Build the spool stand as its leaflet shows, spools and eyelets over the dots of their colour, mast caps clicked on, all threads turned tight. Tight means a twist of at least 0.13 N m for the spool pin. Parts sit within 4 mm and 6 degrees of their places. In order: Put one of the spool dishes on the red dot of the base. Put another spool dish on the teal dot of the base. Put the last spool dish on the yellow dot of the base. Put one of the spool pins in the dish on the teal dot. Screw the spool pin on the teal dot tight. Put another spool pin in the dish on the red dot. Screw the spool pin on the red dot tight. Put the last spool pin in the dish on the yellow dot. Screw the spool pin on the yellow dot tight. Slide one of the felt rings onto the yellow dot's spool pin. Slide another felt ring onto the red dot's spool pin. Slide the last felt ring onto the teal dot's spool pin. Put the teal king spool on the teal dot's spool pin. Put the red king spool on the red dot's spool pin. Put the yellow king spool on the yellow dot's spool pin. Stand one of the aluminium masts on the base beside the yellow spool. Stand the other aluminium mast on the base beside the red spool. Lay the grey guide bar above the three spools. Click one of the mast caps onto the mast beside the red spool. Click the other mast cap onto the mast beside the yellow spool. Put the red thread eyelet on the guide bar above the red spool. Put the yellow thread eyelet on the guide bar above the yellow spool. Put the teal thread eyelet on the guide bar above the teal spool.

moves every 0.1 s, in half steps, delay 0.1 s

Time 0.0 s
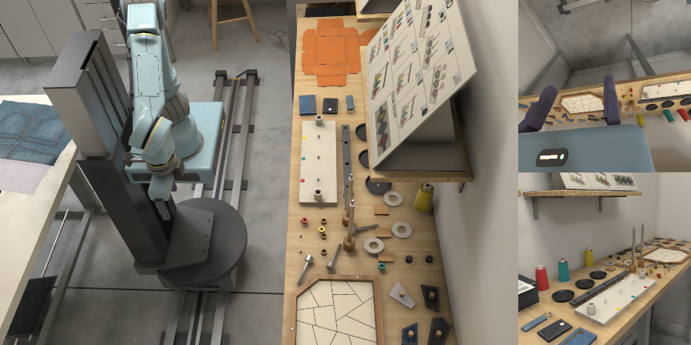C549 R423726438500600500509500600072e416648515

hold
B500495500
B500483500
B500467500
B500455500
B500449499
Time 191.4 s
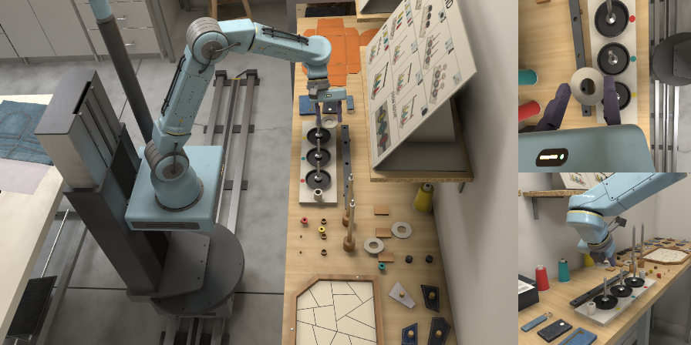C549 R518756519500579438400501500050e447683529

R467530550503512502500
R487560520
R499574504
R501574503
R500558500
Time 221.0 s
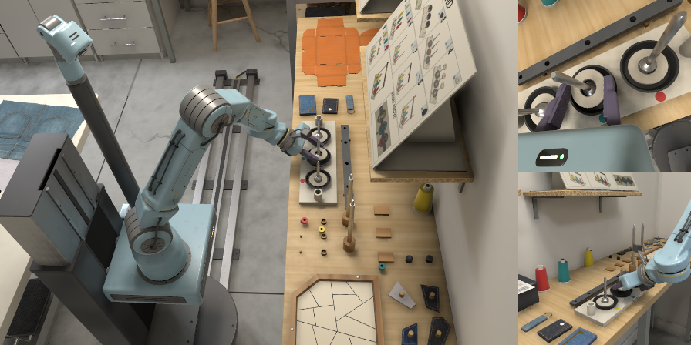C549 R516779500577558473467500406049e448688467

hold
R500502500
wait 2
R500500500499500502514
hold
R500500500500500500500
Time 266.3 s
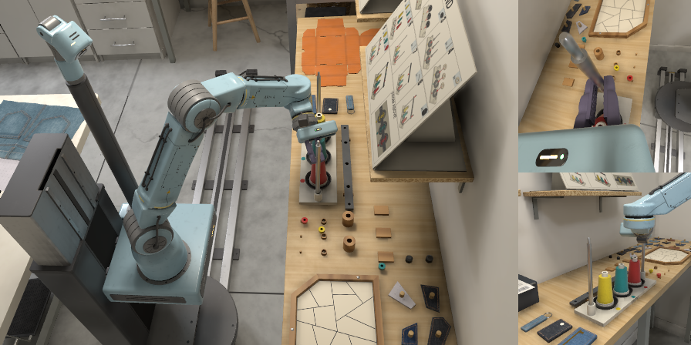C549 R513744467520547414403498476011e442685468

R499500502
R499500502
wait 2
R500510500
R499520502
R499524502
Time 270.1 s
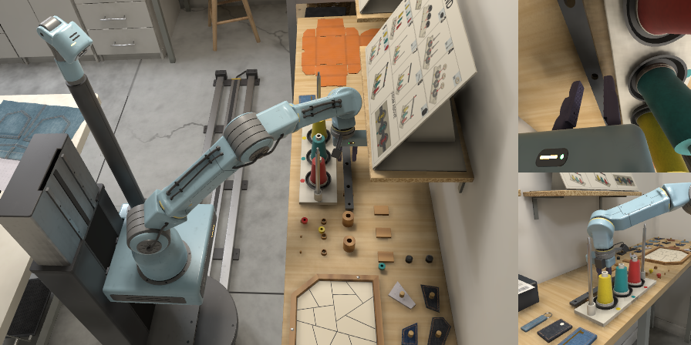C549 R534780499498599483400499508031e472707462

R501518498499498497500
R504526498
R504524498
R506522499
R503516499
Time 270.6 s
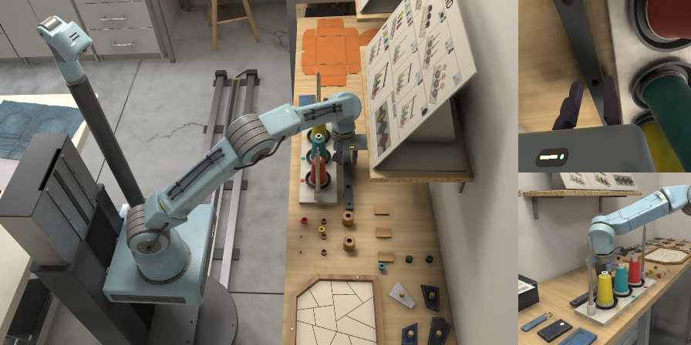C549 R535785499499599483400500507031e473709462

hold
hold
R502500501
R502500501500500500469
hold
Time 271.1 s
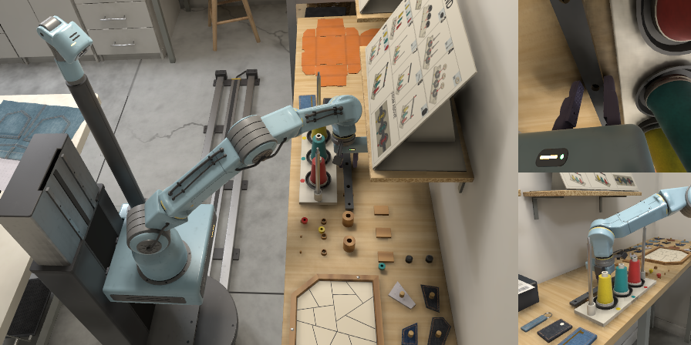C549 R535787499499599483400500507031e473710462

hold
hold
hold
hold
R500494500
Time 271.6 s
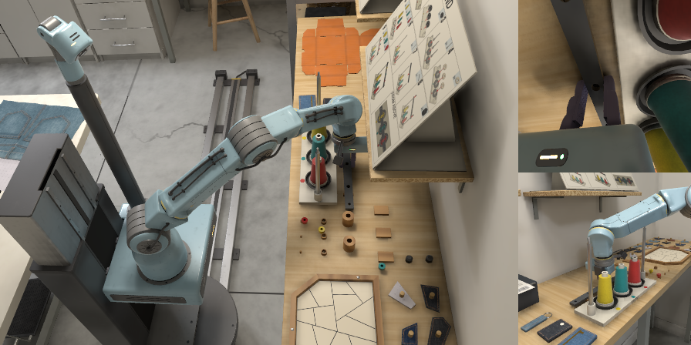C549 R535787499499599483400500507024e474710462

R500482500
R500480500
R498488499
hold
hold
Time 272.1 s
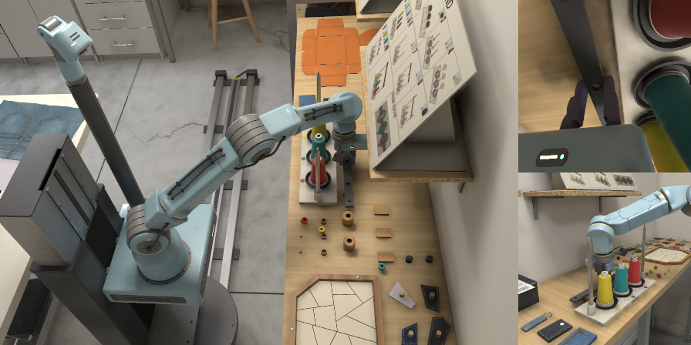C549 R535784499499599483400500507024e473709462

hold
R500484500499500497500
R497466498499498494500
R487438494498498484500
R480418491496496478500
R471404490493492481500
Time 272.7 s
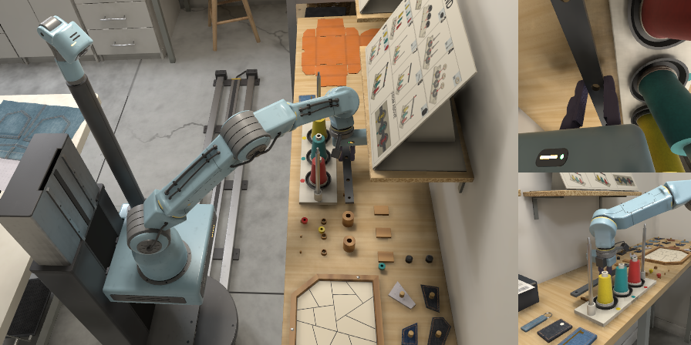C549 R534777498505598482400506506024e468703461

R468402490491490489500
R462402489485486497500
R456402490482482502500
R459404489482480502500
R457404488486482500500
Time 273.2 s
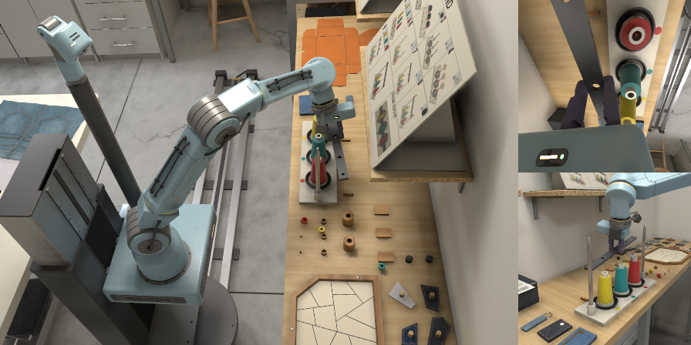C549 R525750496516595473401515493024e452689460

R448410484494494506500
R435418483502508511500
R421434481514526519500
R414446481522538524500
R427458483519530518500
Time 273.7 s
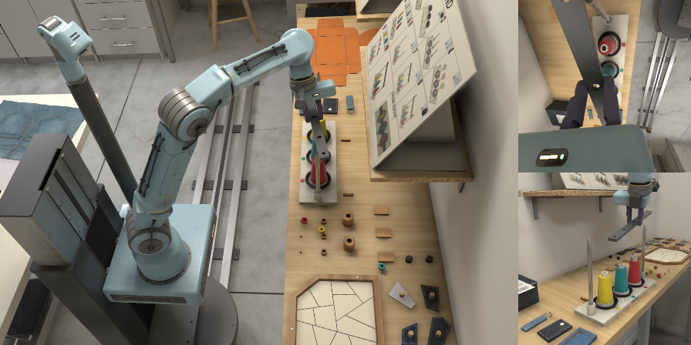C549 R508727491509596472400507494024e437680458

R446470488512516511500
R468488493
R489504498502502501500
hold
hold
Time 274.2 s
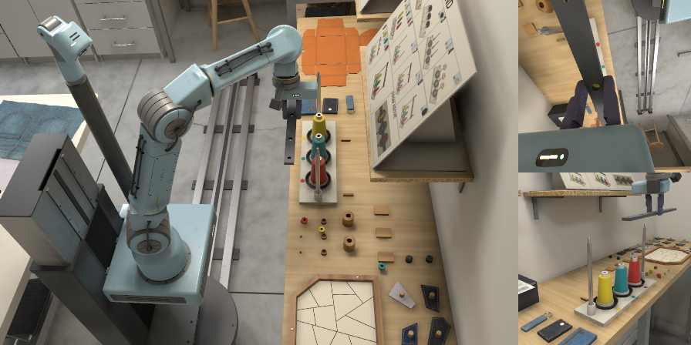C549 R496721489497598481400498509024e429676454

hold
R514506512
R528510526
R548516544503500499500
R557520555
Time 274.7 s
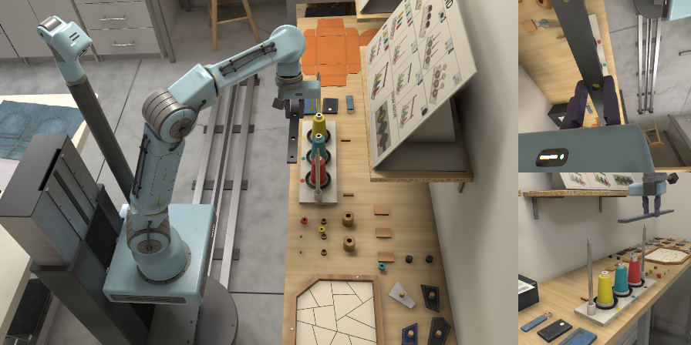C549 R499722491497598481400498509024e433678455

R562524558e576544537
R559522556501500498500
R542522538
R522522522
R509512508
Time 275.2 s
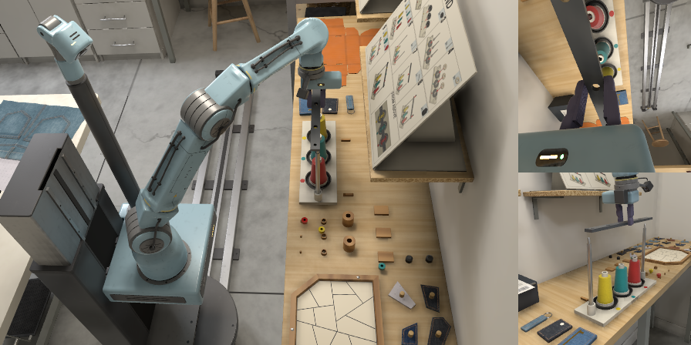C549 R514728505497598483400499509024e450689465

R503504502
hold
hold
R498508499
R498514499
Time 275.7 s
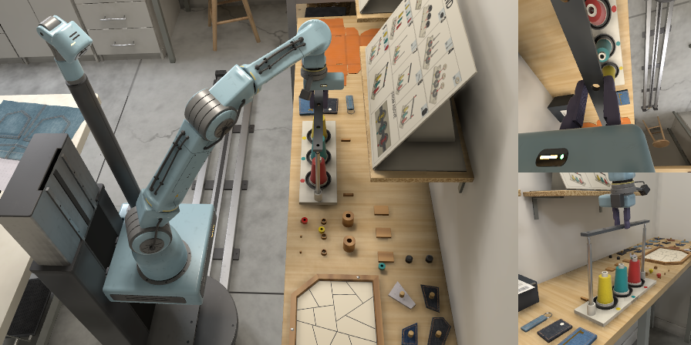C549 R515730506498599483400499509024e451690466

R498518499
R500518500
R500516500
R500514500
R500508500
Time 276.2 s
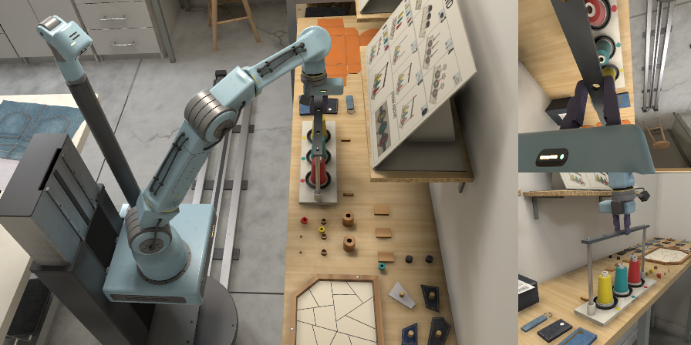C549 R515735506498599483400499509024e451689465

hold
hold
R500504500502500501510
R500504500502500501508
hold
hold
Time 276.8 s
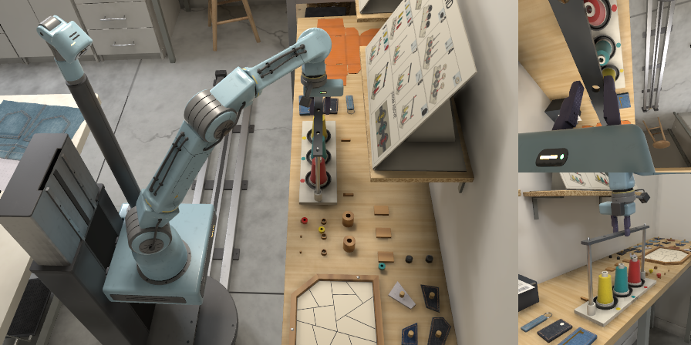C549 R515736506498599483400499509032e451689464

R497494501
R494484501
R490472493498494499500
R486466481499486497497
R476470457503472495500
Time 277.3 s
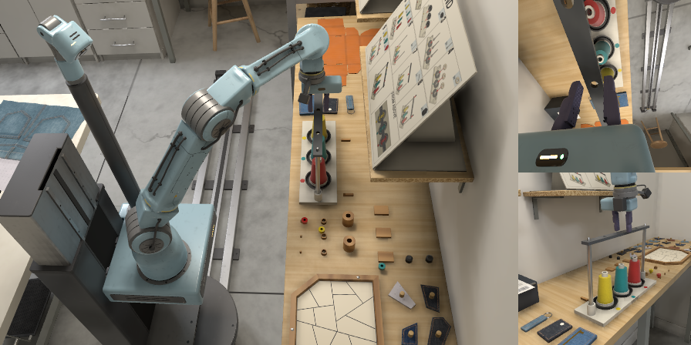C549 R513732505499599483400500506032e450688464

R462484434504454493500
R452498417503442492500
R451508412501440491500
R457512406497442491500
R469518400491446489500
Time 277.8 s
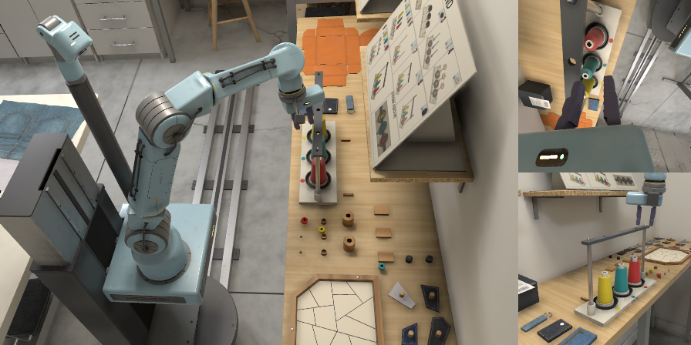C549 R502730485512599488409507460029e429676449

R481524396483452486500
R491528395475460483500
R501532395470466480500
R510534391466470475500
R523536397467476473500
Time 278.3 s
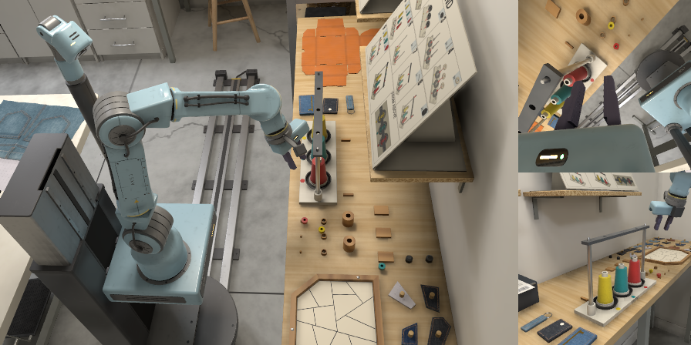C549 R499737456534591477433506426029e407670446

R539538406469482474500
R558542416475484476500
R573544431482486481500
R582546442487488484500
R589546449492490487500
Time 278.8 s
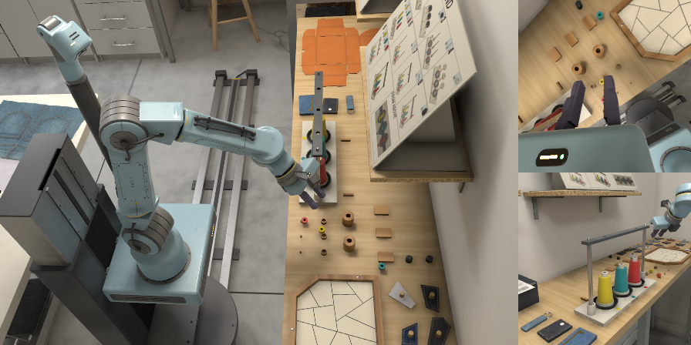C549 R512749433556575465447500415029e410671443

R592544456495492489500
R598544462496494492500
R600544466497494493500
R600542469e596546465
R601542471499496497500
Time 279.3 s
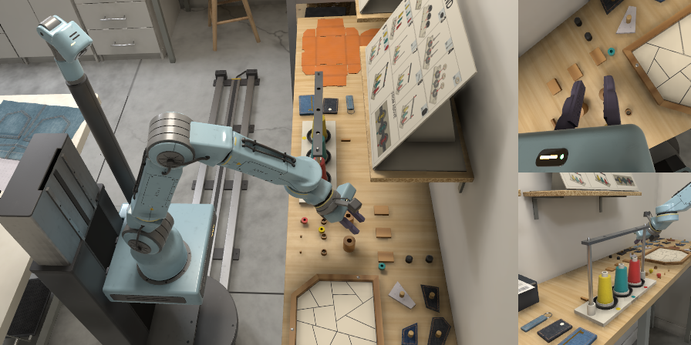C549 R537761422563570466453499412029e434678435

R602542474499496497500
R604542478501496498500
R605542479500496500500
R603540480502496501500
R599540482
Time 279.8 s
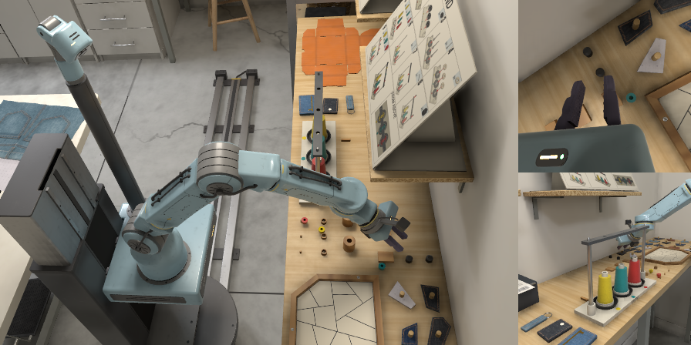C549 R564773415564570468457499410029e458694427

R585536485503498499500
R565526493
R538512497502500501500
R517506499
R504502501
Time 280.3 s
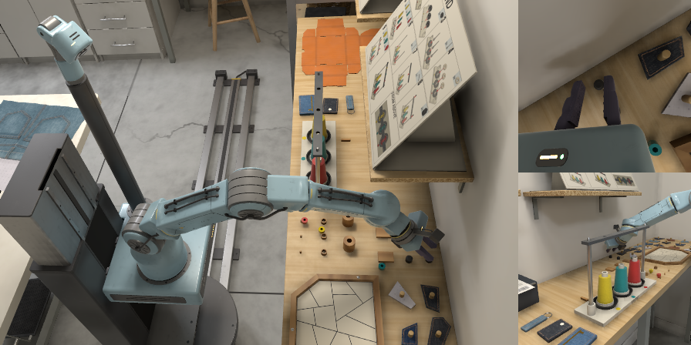C549 R580780412564571471458500409029e473710422

hold
hold
hold
R500512500498500499500
R500522500
R502528501
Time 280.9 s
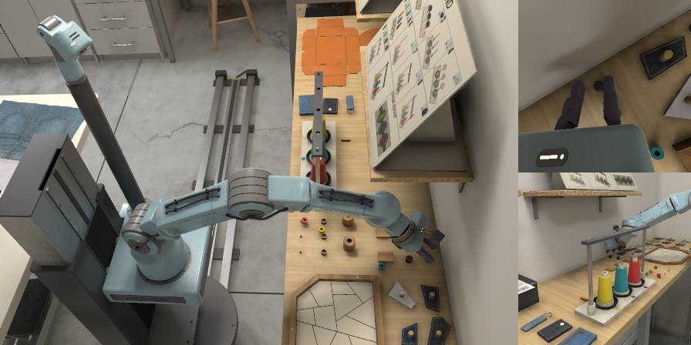C549 R580781412564571470458500409029e474711422

R502528501
R502524504
R503514507
R501506506
hold
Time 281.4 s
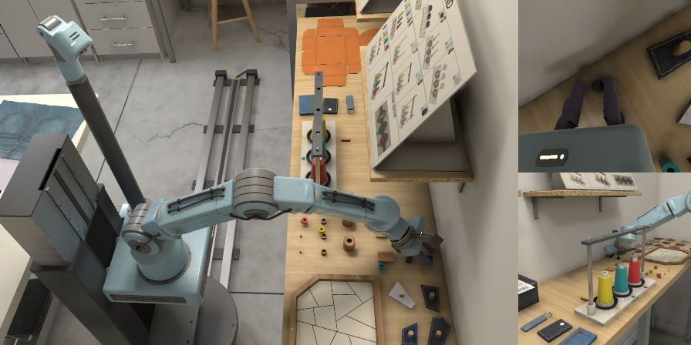C549 R581787413564571470458500409029e476713423

R500500500
R501500498501500498471
hold
hold
hold
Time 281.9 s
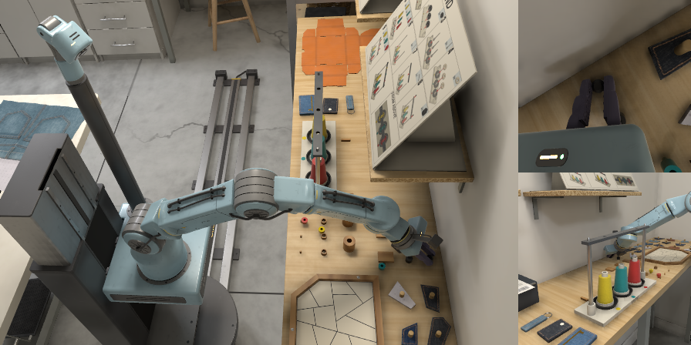C549 R581787413565570471458500409018e476713424

hold
hold
R500496500
R500488500
R499480502
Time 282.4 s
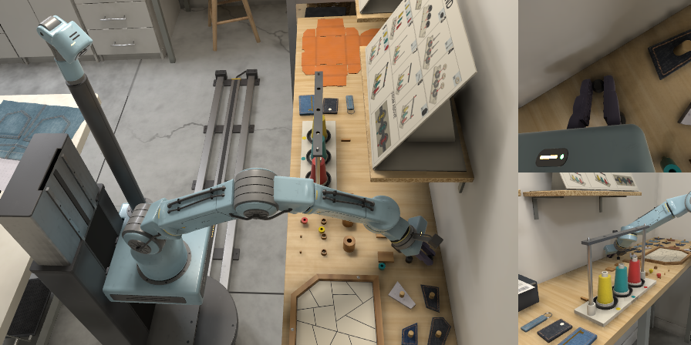C549 R581787413565570471458500409017e476713424

R499484502
R500494500
hold
hold
R488492504500502500500
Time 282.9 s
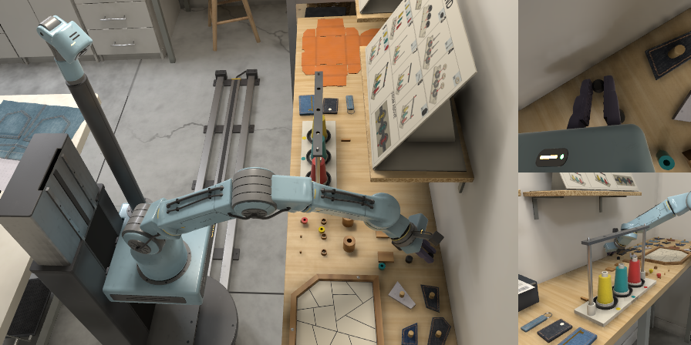C549 R581784413565570471458500409017e475712423

R476482508500504500500e481474504
R451464515501508498500e465452513
R432458519501512498500e447436525
R418450525501514498500
R414450524503516499500
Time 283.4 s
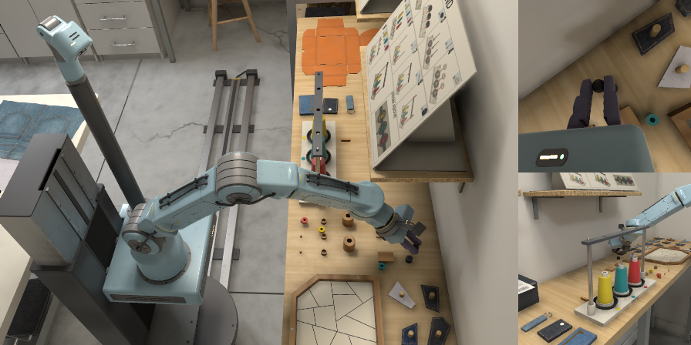C549 R569776417564570467452502412017e467702426

R413446526503516499500
R416446528501516498500
R418446532501514498500
R422444537500514500500
R427440540502514501500
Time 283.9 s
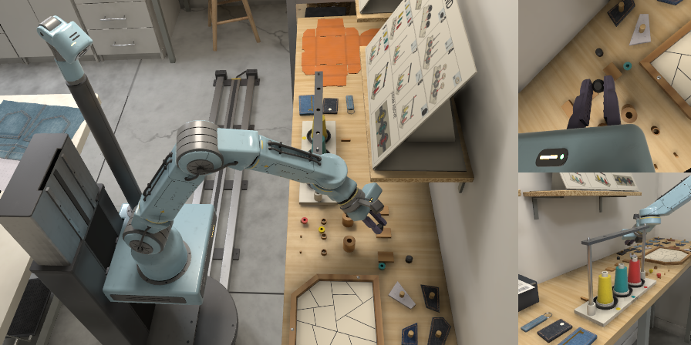C549 R546761424560569459441504419017e448685435

R433436546502512501500
R438434550501512503500
R443432556501512503500
R451432559501510503500
R456430562501508503500
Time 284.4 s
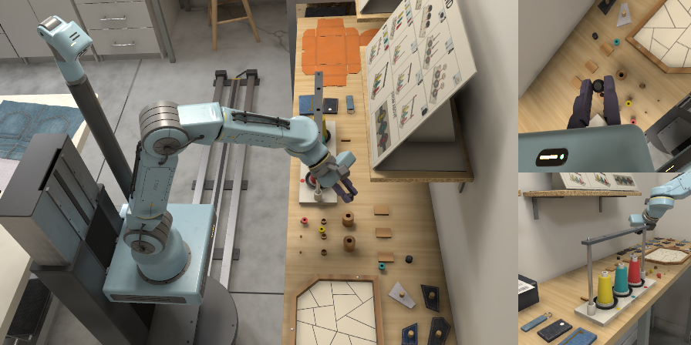C549 R529743438554570453432504427017e430676442

R457432568501508503500
R458438570499510504500
R460448574498510503500
R460460577496510502500
R467478567496508502500
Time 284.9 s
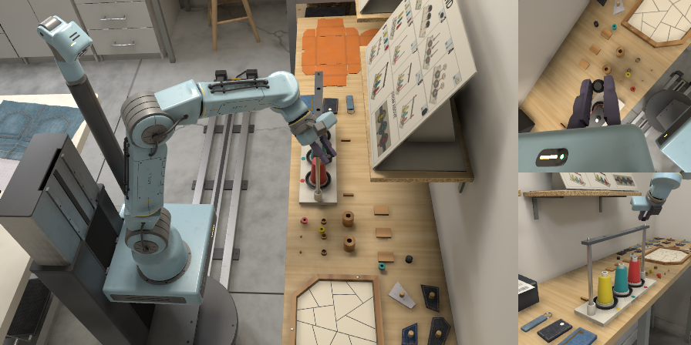C549 R518727457549571449426502432017e421673448

R478496550496506502500
R489508527497504501500
R496512509
hold
hold
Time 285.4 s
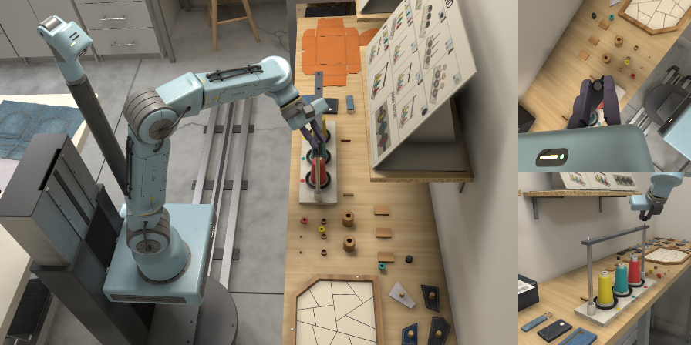C549 R514727466546570445424499435017e422674451

hold
R499508502503500502500
R497516501504500505500
R497518501
R500518500502500501500
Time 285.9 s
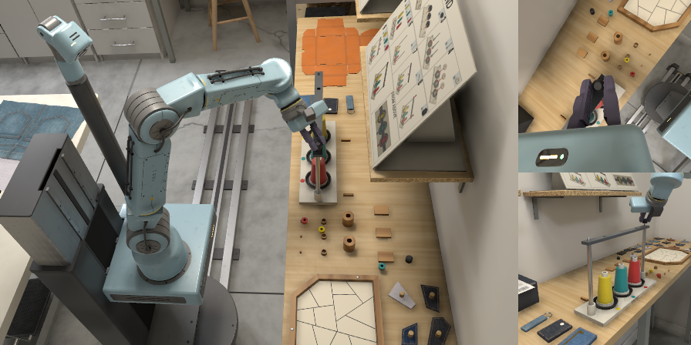C549 R513729466544572446424499435017e423674451

R501518498
R502518497
R502522497
R505528496
hold
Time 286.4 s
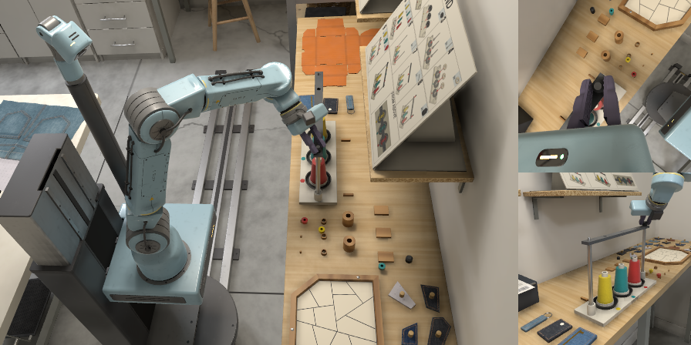C549 R513731466546571446424500435017e423674451

hold
R501516498
R500508500
R500498500
R499490502
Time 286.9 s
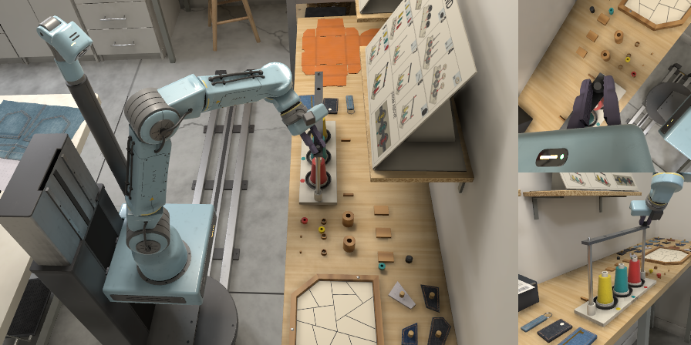C549 R513731466545571446424500435017e423674451

R499490502
hold
hold
R500504500
R500510500500500500510
R500508500500500500509
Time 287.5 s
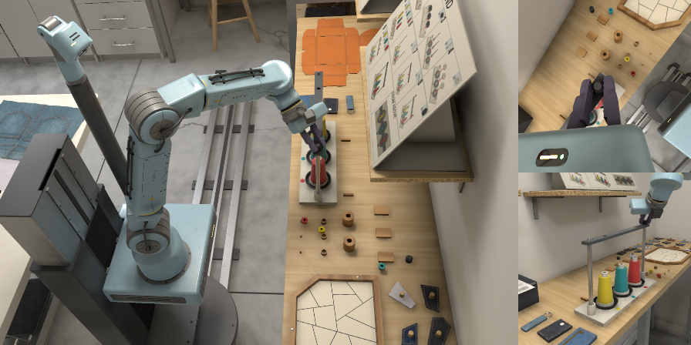C549 R513730466545572447424499435017e423674451

hold
hold
R498498499
R497490498
R496480495500500500504
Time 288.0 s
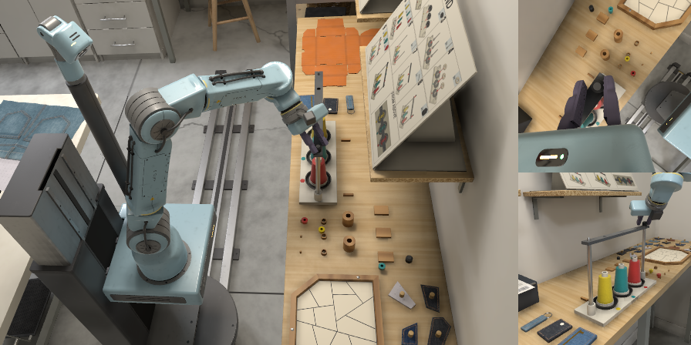C549 R513731466545572447424499435026e423674451

R502478487502498501500
R508484477504496501500
R518506455507490500500
R528528432507486500500
R538546422507486500500
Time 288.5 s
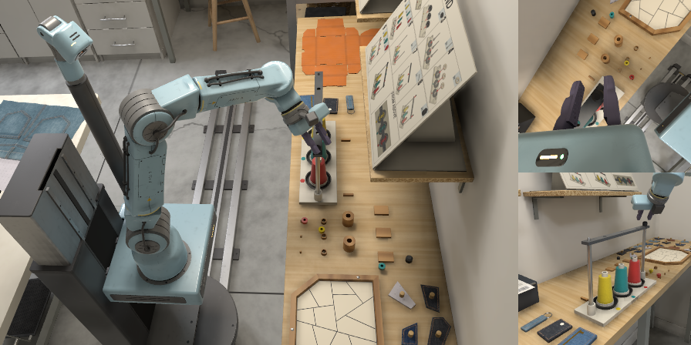C549 R515728460546573451426501432030e420673449

R543554425507486500500
R547560433504486501500
R551564438501488498500
R557568444499490497500e558518471
R558566450498494499500
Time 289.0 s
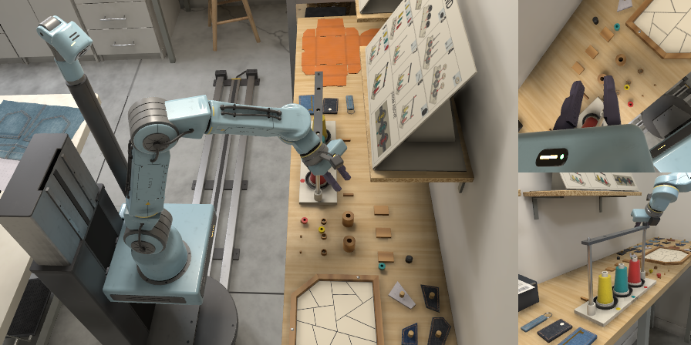C549 R527743441552576460435504424030e426675443

R562566450
R567564451499500502500
R567562454501500503500
R569562455501502506500
R570560453501504506500
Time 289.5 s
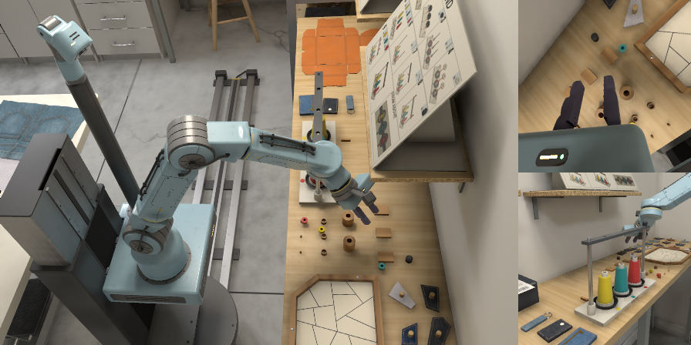C549 R544761427552576461437503422030e446683436

R569558455501506506500
R568556456501506506500
R564552461499506504500
R549540470501504503500
R528524483501502503500
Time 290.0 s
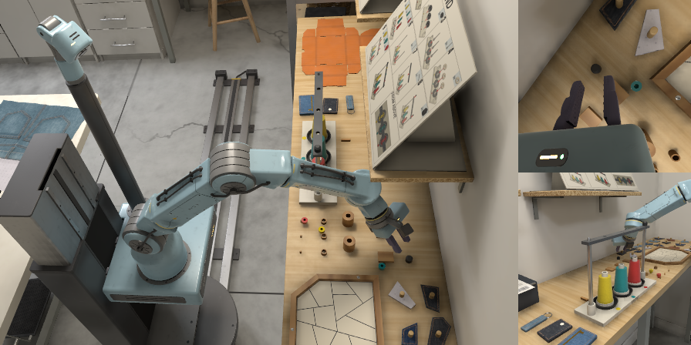C549 R562777415545579459433500426030e466700430

R513508492
R506502499
hold
hold
R500510500
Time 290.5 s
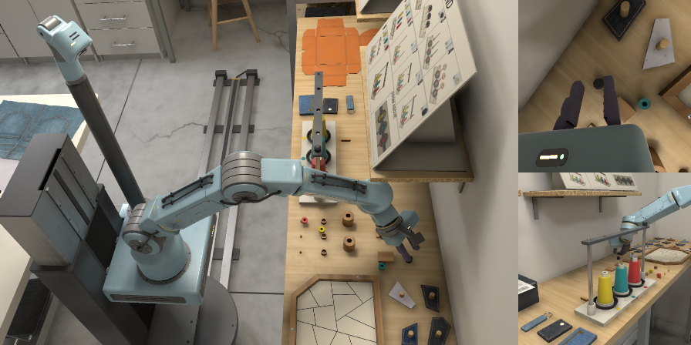C549 R567780413544580459432499426030e470704429

R500522500
R502530501
R502528504
R504520505
R504512505
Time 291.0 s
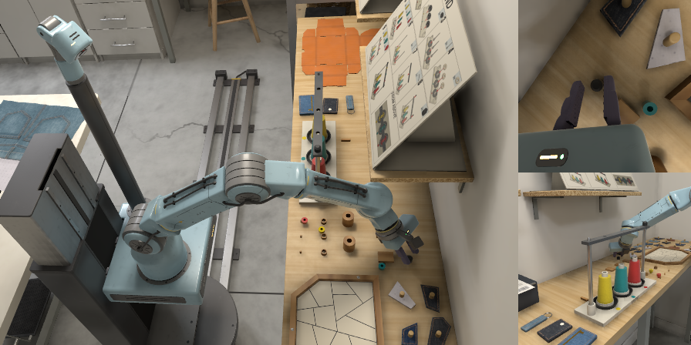C549 R567785413544580459432500426030e472706429

R503506502
hold
hold
R500500500501500498470
hold
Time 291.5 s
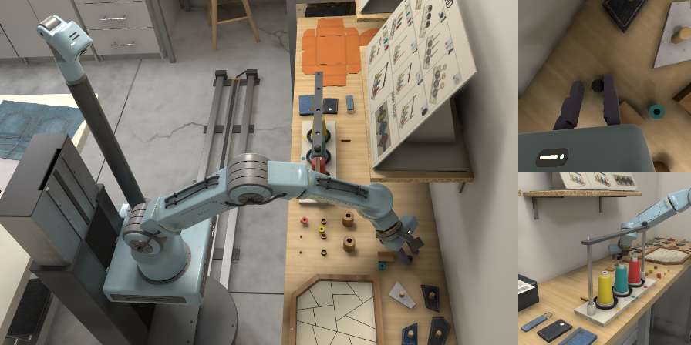C549 R567787414544580459432499426030e473708430

hold
hold
hold
hold
R500498500
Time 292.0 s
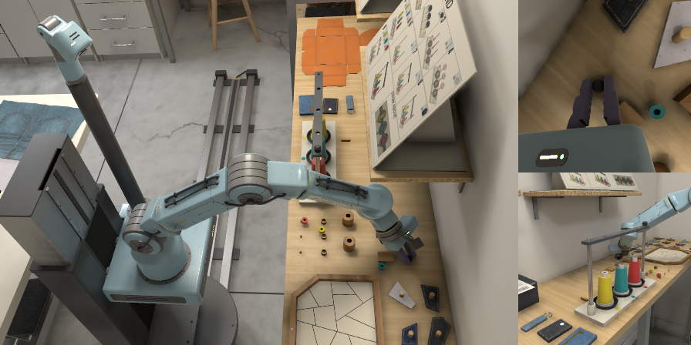C549 R567787414545580459432500426017e473707429

R500488500
R500480500
R500484500
R500494500
hold
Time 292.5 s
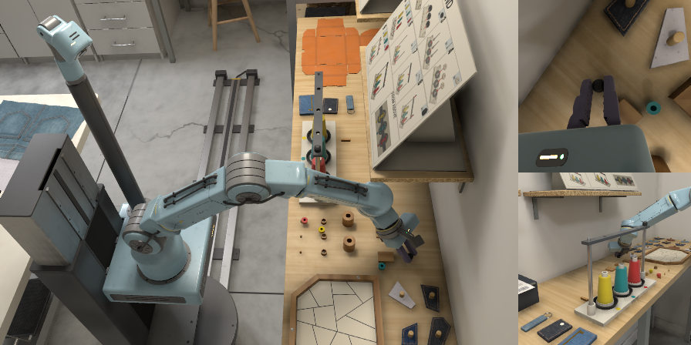C549 R567784414545580459432500426017e472706429

hold
R488488504
R476472508498498499500
R453450517495494497500
R435438521493490496500
